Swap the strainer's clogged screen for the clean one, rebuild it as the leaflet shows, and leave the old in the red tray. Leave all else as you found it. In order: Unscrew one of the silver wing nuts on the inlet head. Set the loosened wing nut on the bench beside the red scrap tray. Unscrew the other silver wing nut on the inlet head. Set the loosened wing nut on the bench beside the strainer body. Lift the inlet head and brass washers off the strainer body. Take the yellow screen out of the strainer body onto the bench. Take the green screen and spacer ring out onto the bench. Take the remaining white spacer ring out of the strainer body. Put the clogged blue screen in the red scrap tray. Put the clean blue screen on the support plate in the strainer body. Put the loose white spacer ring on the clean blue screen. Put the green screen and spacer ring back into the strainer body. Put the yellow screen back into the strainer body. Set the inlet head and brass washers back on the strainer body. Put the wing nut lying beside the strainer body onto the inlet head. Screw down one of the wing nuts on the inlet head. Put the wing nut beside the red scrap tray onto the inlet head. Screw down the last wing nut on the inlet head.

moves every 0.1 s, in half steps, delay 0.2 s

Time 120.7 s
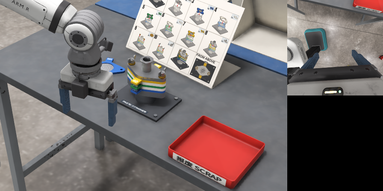C536 R472674470500600500593500463110e386586490

hold
B503500498
B511500493
B521500485
B532499475
B540499466
R500500500 B547499460
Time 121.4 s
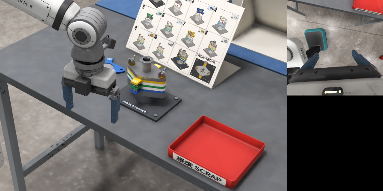C536 R474674473500600500592500462110e388586494

B551499455
B552498452
B550498450
B545498452
B538497457
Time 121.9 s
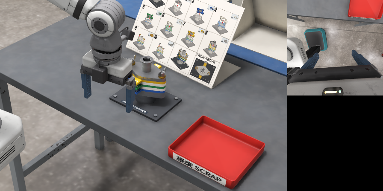C536 R484674485500600500588500453110e399586513

R500500498 B529497465
B518497477
hold
R500500500
hold
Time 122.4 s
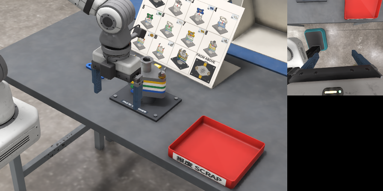C536 R488674488500600500583500445110e408586525

hold
R507490516500500500460 B500500500
R514484535500500500460
R527494563500502500460
R536514586500502500460
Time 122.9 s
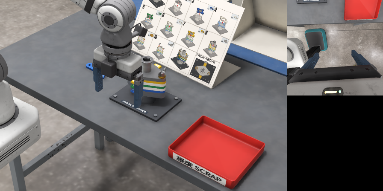C536 R489673490500600500583500444104e408586526

R541528596500502500460
R543530598500502500461
R541528598
R541526596502502500500
R541526596502504500500
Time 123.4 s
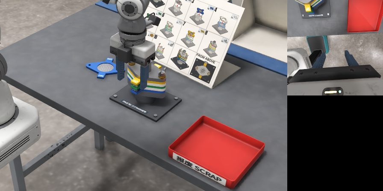C536 R498677512500600499582500443059e412587530

R543528598
R543528598500502498500
R541528598500502498500
R541528596
R543526596502502500500
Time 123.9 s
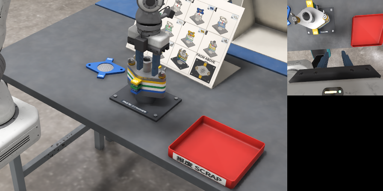C536 R509684538500600499581500441042e422590535

R543526596502504500500
R539528592
R530530574
R520530549
R509520522
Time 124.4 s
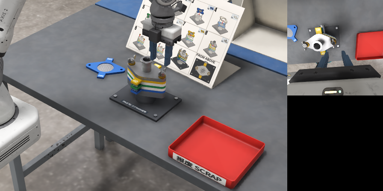C536 R519691562499600499580500439042e434595543

hold
hold
hold
hold
R500510498
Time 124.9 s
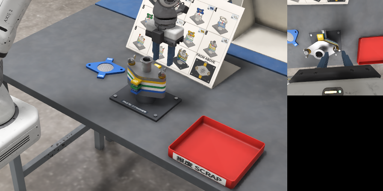C536 R521695567500600500580500439042e438598546

R500520494
R500526494
R498524494
R498526498
R500526498
R500528500
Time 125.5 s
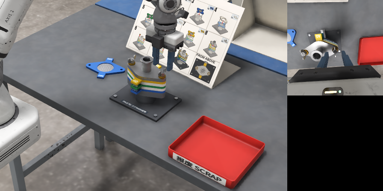C536 R521700565500600500580500439042e440599546

R500526496
R499516476500496500500
R502504454500492500500
R514498451500490500500
R528498465500490500500
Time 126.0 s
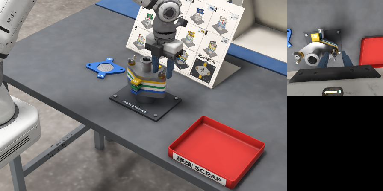C536 R521706564500600500580500440042e442600546

R543500490500490500500
R550500509500490500500
R540500534500490500500
R523500551498490498500
R499500552500490498500
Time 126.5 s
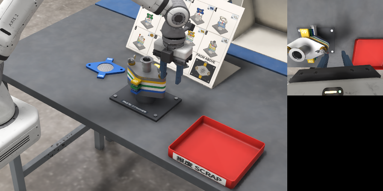C536 R528705557499600500585501448042e447603544

R480500541500490498500
R463498518500492500500
R456498498500492500500
R461498472500490500500
R474498455500490500500
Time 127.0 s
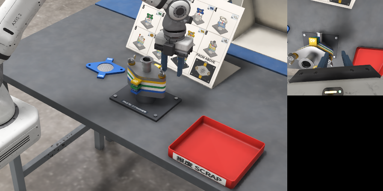C536 R527706568500600500590500455042e447604548

R496500452500490500500
R518500459500490502500
R537500478500490502500
R544500500500490500500
R541500526500490500500
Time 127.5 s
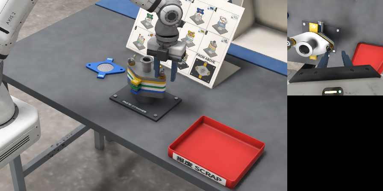C536 R523705559500600500593500463043e444601544

R530500546500490500500
R509500553500490500500
R487498549500490498500
R466498530500490498500
R457498510500490498500
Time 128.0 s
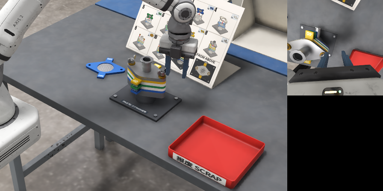C536 R531705565499600500596501472042e450606548

R461500484500492500500
R470500464500490502500
R488500451500490502500
R509498450500490500500
R530498467500490500500
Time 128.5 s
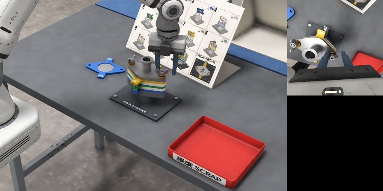C536 R523705566500600500598500481042e444601547

R541500488500490500500
R541500516500490500500
R534500536500492500500
R515500551500490500500
R495500556500490498500
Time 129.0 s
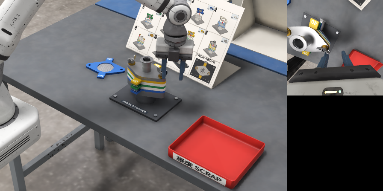C536 R529705560500600500599500490042e448604545

R474500543500490498500
R459498522500490500500
R458498494500490500500
R465498472500492500500
R482498455500492500500
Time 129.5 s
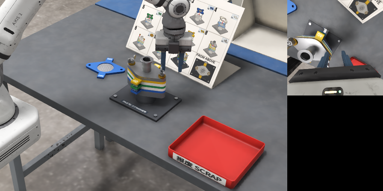C536 R527705571500600500600500499042e447604550

R501500450500490502500
R524500457500490502500
R539500476500490500500
R542500502500490500500
R535500526500490500500
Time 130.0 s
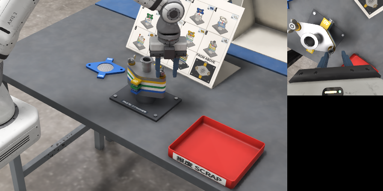C536 R524705561500600500600500507042e445602545

R520498547500490500500
R501500556500490498500
R480498549500490498500
R462500532500490500500
R458498506500490500500
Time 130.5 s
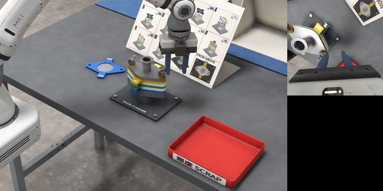C536 R531705568500600500599500516042e450606549

R461498484500490500500
R476498463500492500500
R494500452500492502500
R516500453500490502500
R528500463500490500500
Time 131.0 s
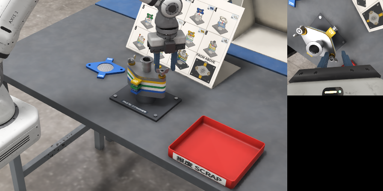C536 R523705569501600500597499525042e443601548

R510500491500494500500
R483500511
R469500520
R473500519
R485502511
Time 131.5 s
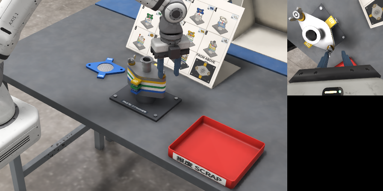C536 R524705563500600500595500531042e444601546

hold
hold
R500498498500500500460
R500498500500500500460
R500500500500500500460
R500500500
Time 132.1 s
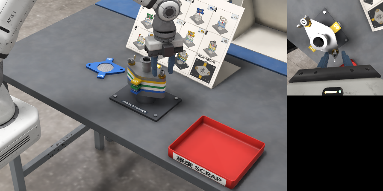C536 R521705565500600500595500530042e442600547

R500500500500500500467
hold
hold
hold
hold
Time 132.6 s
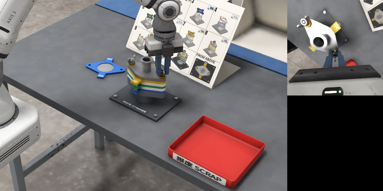C536 R521705565500600500595500530016e442600547

hold
R500496500500492500500
R500490500500484500500
R500482500500484500500
R498476500500488500500
R498482500
hold
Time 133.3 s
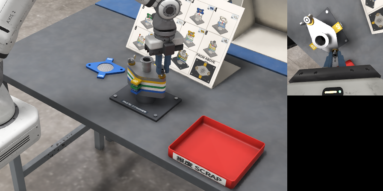C536 R521703565500600500593500538016e441600547

hold
hold
R521490481
R540490462
R548524452
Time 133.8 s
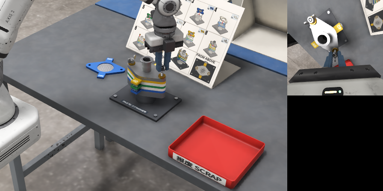C536 R520701565500600500591500540016e440599547

R546568454
R542596460500498500500
R540606464
R536606466500498498500
R534602470
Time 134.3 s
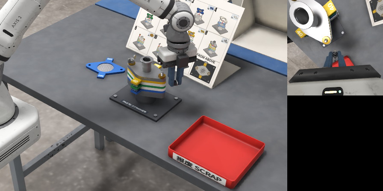C536 R531711555499600500591501541016e452607543

R523590477
R513572487
R504546496
R500526500
R500510500
